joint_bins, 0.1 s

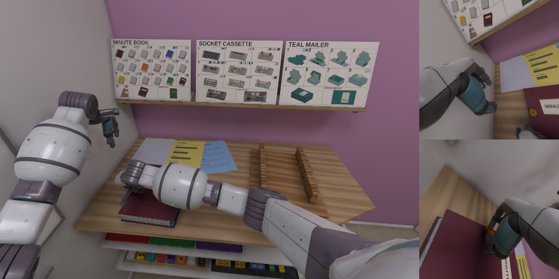R joints 57 19 -60 83 19 -60 13, 806 12 61, 27 -26 -93, 79 60 6, 10, tips 23 36 133, 26 77 135, 9 56 79. L joints 67 8 -31 69 23 -78 15, 922 41 282, 6 -2 -100, -98 20 -6, 52, tips 21 -22 153, 30 -94 154, 6 -94 154. Torso joints 558. Base. Head -26 34. Camera 122 -39 737, 75 -36 -56, -44 -90 0

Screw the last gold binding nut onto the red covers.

128 128 128 128 128 128 128 0 128 128 128 128 128 128 128 128 128 128 128 128 128 128 128 128 111 128 128 128 128 128 128 128 128 128 128 128 128 128 128 128
